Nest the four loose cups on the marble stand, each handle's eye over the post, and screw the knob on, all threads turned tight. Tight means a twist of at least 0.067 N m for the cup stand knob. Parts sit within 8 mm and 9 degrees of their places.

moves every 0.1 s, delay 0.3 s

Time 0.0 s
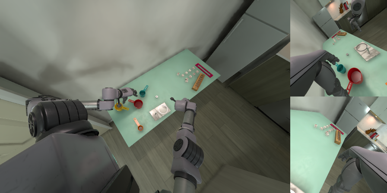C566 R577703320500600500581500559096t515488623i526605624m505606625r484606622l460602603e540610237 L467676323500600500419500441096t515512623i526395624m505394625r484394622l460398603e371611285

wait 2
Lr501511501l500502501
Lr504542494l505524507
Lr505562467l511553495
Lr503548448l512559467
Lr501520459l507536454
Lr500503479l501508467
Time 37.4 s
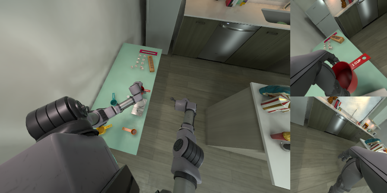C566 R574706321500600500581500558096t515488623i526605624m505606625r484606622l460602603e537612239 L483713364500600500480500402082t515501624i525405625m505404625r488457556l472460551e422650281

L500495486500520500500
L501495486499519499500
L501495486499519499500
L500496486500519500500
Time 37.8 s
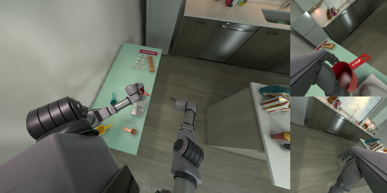C566 R574706321500600500581500558096t515488623i526605624m505606625r484606622l460602603e537612239 L483711358499600500453500412082t515501624i525405625m505404625r488457556l472460551e415649280

L500496486500520500500t503479501
L501496487500519500500
L501496488500519500500
L500497487499520500500
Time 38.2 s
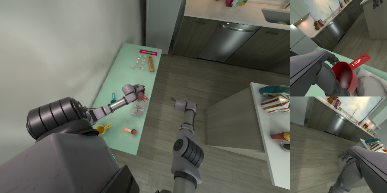C566 R574706321500600500581500558096t515488623i526605624m505606625r484606622l460602603e537612239 L483709351500600501427500431082t515501624i525405625m505404625r488457556l472460551e406646281

L500497488499520500500
L500498489499520500500
L500499489499519500500
L500499490500519500500
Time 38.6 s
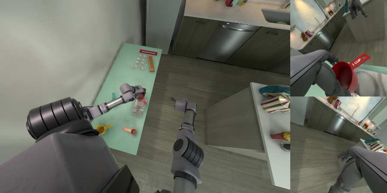C566 R574706321500600500581500558096t515488623i526605624m505606625r484606622l460602603e537612239 L483708346500600501411500455082t516502624i525405625m505404625r488457556l472460551e401643284

L501499491500520500500t500479500
L501499491499520500500
L500499493499519500500
L500500494500519500500
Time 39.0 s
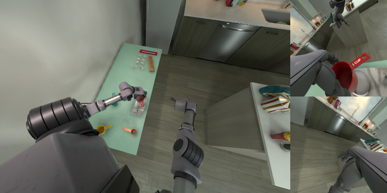C566 R574706321500600500581500558096t515488623i526605624m505606625r484606622l460602603e537612239 L483707342500600501402500478082t516502624i525405625m505404625r488457556l472460551e399641287

L500501495500520500500
L500502495499519500500
L500503496499517500500
L500502498500510500500
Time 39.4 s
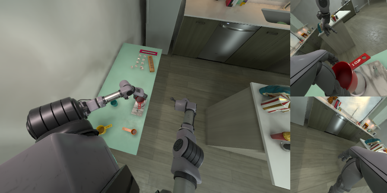C566 R574706321500600500581500558096t515488623i526605624m505606625r484606622l460602603e537612239 L484707338500600501401500511082t515501624i525405625m505404625r488457556l472460551e400639293

L501501499500504499500
L500500500
hold
hold
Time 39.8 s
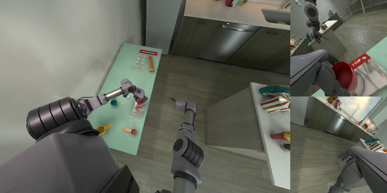C566 R574706321500600500581500558096t515488623i526605624m505606625r484606622l460602603e537612239 L484708337500600501405500531082t515501624i525405625m505404625r488457556l472460551e402640296

L498503499499499500500
L497506499498498500500
L498510499
L500513500
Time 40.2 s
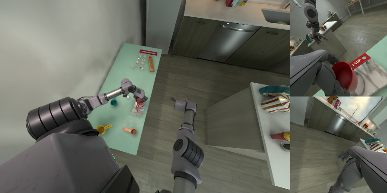C566 R574706321500600500581500558096t515488623i526605624m505606625r484606622l460602603e537612239 L484708337501600501405500531082t515501624i525405625m505404625r488457556l472460551e402639296

L500514500
L500513500
L500511500
L500510500
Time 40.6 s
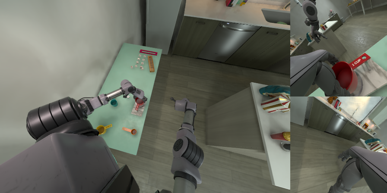C566 R574706321500600500581500558096t515488623i526605624m505606625r484606622l460602603e537612239 L483713336501600499404501530082t515501624i525405625m505404625r488457556l472460551e404641294

L500508500
L500507500
L500506500
L500505500
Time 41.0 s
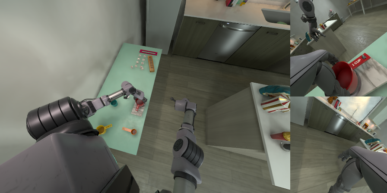C566 R574706321500600500581500558096t515488623i526605624m505606625r484606622l460602603e537612239 L483717336501600499405501530082t515501624i525405625m505404625r488457556l472460551e406642294

L500503500
hold
hold
hold
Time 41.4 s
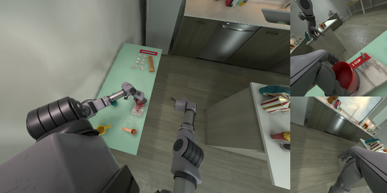C566 R574706321500600500581500558096t515488623i526605624m505606625r484606622l460602603e537612239 L483720336501600499404501530082t515501624i525405625m505404625r488457556l472460551e408643293

L500500501500500499500
hold
L499501501500499499500
L499502500
L500503500
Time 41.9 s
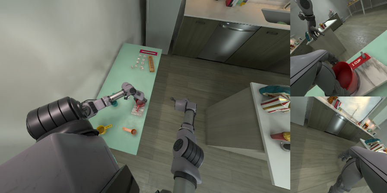C566 R574706321500600500581500558096t515488623i526605624m505606625r484606622l460602603e537612239 L483720336502600499405502530082t515501624i525405625m505404625r488457556l472460551e408643293

L500503500
hold
L500500500
hold
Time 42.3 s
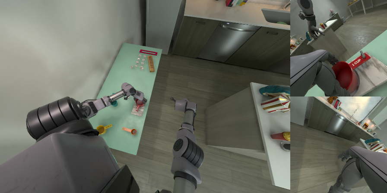C566 R574706321500600500581500558096t515488623i526605624m505606625r484606622l460602603e537612239 L483721336502600499404502529082t515501624i525405625m505404625r488457556l472460551e408643293

hold
Lt501490501i500506501m500505500
L500499500t500501500i500501500m500501500
L500498500i500499500m500499500
L500498500
L500497500t500499500i500499500m500499500
L500494500t500500501i500499500m500499500
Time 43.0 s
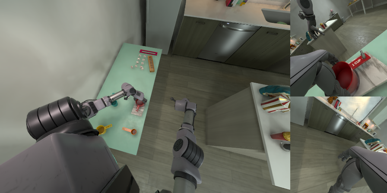C566 R574706321500600500581500558096t515488623i526605624m505606625r484606622l460602603e537612239 L483721336502600499404502529085t515504624i525404625m505404625r488457556l472460551e408643293

L500484500t500504500i500495500m500495500
L499476500t500508499i501493500m500493500r500502504l500501504
L499481500t500505499i500496500m500495500r500503506l501503505
Lm500499500r500503507l501502506
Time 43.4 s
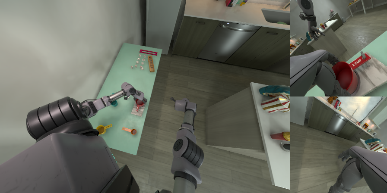C566 R574706321500600500581500558096t515488623i526605624m505606625r484606622l460602603e537612239 L483719336502600499404502529088t515505624i525402625m505402625r488457556l472460551e406642294

Lt500499500r500501506l500501505
Li500501500r500500504
Ll500500502
Lt500500501r500500501
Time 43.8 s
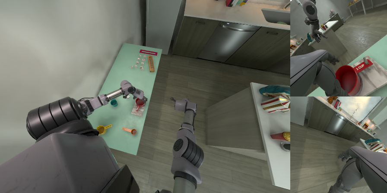C566 R574706321500600500581500558096t515488623i526605624m505606625r484606622l460602603e537612239 L483713336502600499404502529096t515510623i526396625m505396625r489460561l473462556e403640295

B499500500
B492499496
B480497488
B465495478
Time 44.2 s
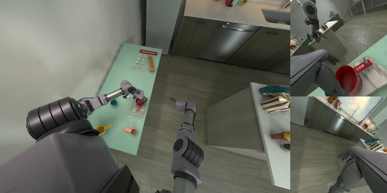C566 R574706321500600500581500558096t515488623i526605624m505606625r484606622l460602603e537612239 L483713336502600499404502529096t515510623i526397625m505396625r489460565l473463559e403640295

B453493471
B444492466
B440492464
B439493463
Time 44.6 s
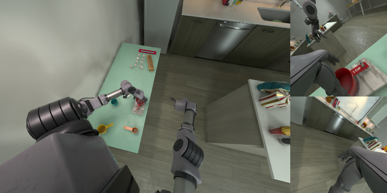C566 R576705318500600500581500558096t515488623i526605624m505606625r484606622l460602603e538611235 L485712333502600499404502529096t515510624i526397625m505396625r489460566l473463559e405640291

B443493465
B452494471
B463495477
B477497485
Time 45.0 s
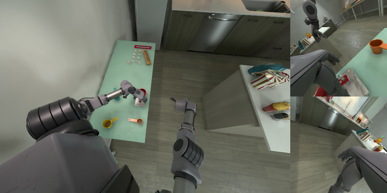C566 R578707312500600500582500557096t515488623i526605624m505606625r484606622l460602603e538613228 L487714329502600499405502530096t515509624i526397625m505396625r489460566l473463559e406641287

B490499493
hold
hold
hold
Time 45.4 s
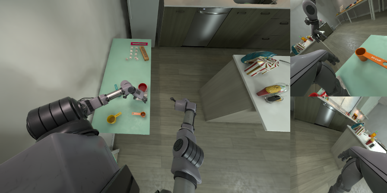C567 R579710315500600500582500558096t515488623i526605624m505606625r484606622l460602603e541616234 L488717331502600499404502529096t515509624i526397625m505396625r489460566l473463559e408644290

hold
hold
hold
L499500499500492500500t500502500i500498500m500498501
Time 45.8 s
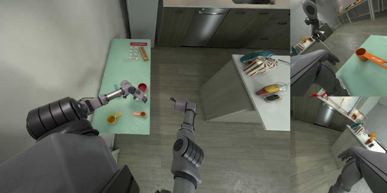C566 R579710317500600500581500558096t515488623i526605624m505606625r484606622l460602603e542616235 L488717332502600499404502529096t515509624i526397625m505396625r489460566l473463559e408644290

L497500498500484500500t500503499i500497499m500497500
L494500496500481500500
L494500496500481500500
L493500495500481500500
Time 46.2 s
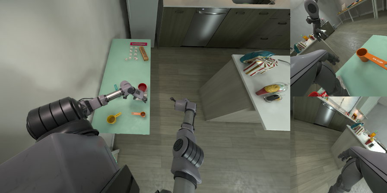C566 R579710317500600500581500558096t515488623i526605624m505606625r484606622l460602603e542616235 L488717332502600499402502521096t515511623i526396625m505395626r489460566l473463559e407644290

L492500494501480500500
L490500493501481500500
L489501493500481500500
L488501493500481500500
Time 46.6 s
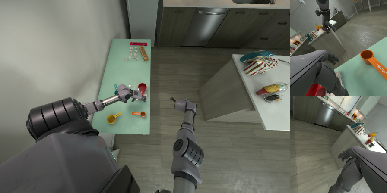C566 R579710317500600500581500558096t515488623i526605624m505606625r484606622l460602603e542616235 L484717330502600500401502489096t515513623i526394624m505393625r489460566l473463559e400644280

L488500491500481501500
L486500490500481501500
L485500490500481500500
L484500490501481500500
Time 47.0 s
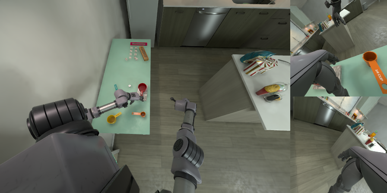C566 R579710317500600500581500558096t515488623i526605624m505606625r484606622l460602603e542616235 L479717327502600500408502462096t515513623i526394624m505393625r489460566l473463559e397644269

L484501490501481500500
L483501489500481500500
L483501489500481501500
L482500488500481501500
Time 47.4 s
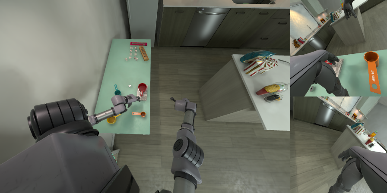C566 R579710317500600500581500558096t515488623i526605624m505606625r484606622l460602603e542616235 L473717323502600501420502440096t515513623i526394624m505393625r489460566l473463559e395643261

L481500487500480500500
L480501488500481500500
L481501488500481500500
L481501488500480500500
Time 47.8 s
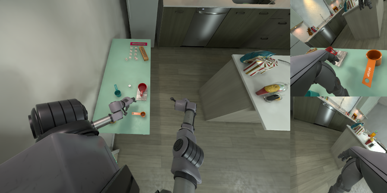C566 R579710317500600500581500558096t515488623i526605624m505606625r484606622l460602603e542616235 L465717317501600501443501418096t515513623i526394624m505393625r489460566l473463559e393640247

L480501487500481500500
L480501487500481500500
L481500488500481500500
L481501487500481501500
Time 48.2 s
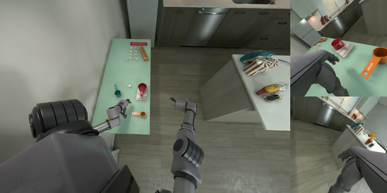C566 R579710317500600500581500558096t515488623i526605624m505606625r484606622l460602603e542616235 L457717313501600501465501406096t515513623i526394624m505393625r489460566l473463559e392638241

L481501488500481501500
L480501487500481500500
L480501488500481500500
L482501488500481500500
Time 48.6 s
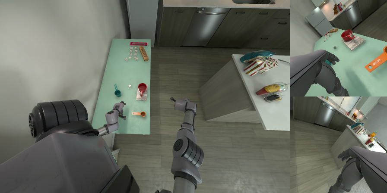C566 R579710317500600500581500558096t515488623i526605624m505606625r484606622l460602603e542616235 L448718307500600501496501400096t515513623i526394624m505393625r489460566l473463559e392635232

L483501488500481500500
L482501488499480500500
L483503486499480500500
L484504483499480500500
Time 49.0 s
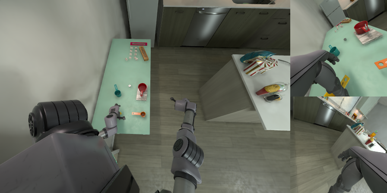C566 R579710317500600500581500558096t515488623i526605624m505606625r484606622l460602603e542616235 L440718303500600502524502403096t515513623i526394624m505393625r489460566l473463559e393633227

L486505479498481500500
L508502494499504500500 B500500500
hold
hold
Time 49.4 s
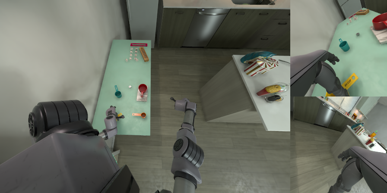C566 R579709318500600501581500558096t515488623i526605624m505606625r484606622l460602603e543616235 L435717301500600502541502409096t515513623i526394624m505393625r489460566l473463559e394633225

hold
hold
Re494511495 L501501499
L499501501
L496500505
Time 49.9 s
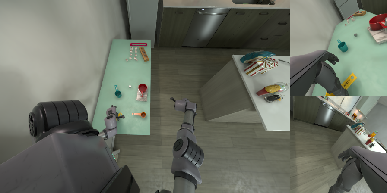C566 R579710318500600500581500558096t515488623i526605624m505606625r484606622l460602603e542616235 L436717302500600502538502408096t515513623i526394624m505393625r489460566l473463559e394633226

L496499507
hold
hold
L500500500
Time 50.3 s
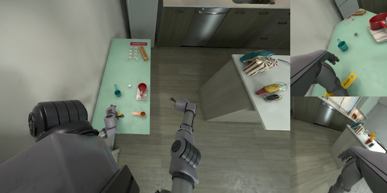C567 R579710317500600500581500558096t515488623i526605624m505606625r484606622l460602603e540619234 L435718303500600501539501408096t515513623i526394624m505393625r489460566l473463559e392633228

hold
B504500500
B517502500
B532504500
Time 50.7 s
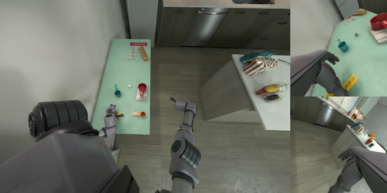C566 R579710317500600500581500558096t515488623i526605624m505606625r484606622l460602603e540619234 L434718303500600501539501408096t515513623i526394624m505393625r489460566l473463559e391633229

B542505500
B541505500
B531504500
B514502501
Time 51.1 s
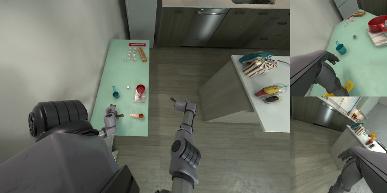C567 R582707319500600500580500560096t515488623i526605624m505606625r484606622l460602603e545617234 L438715302500600502540501408096t515513623i526394624m505393625r489460566l473463559e396631227

B505500507
B507499518
B515500532
B522500544
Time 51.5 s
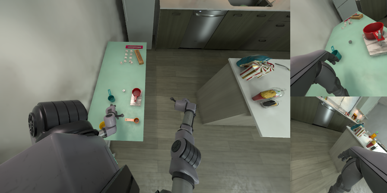C566 R578707317500600500581500558096t515488623i526605624m505606625r484606622l460602603e539616234 L433715304500600501539501408096t515513623i526394624m505393625r489460566l473463559e390630229

B528501556
B533501564
B536501570
B539501576
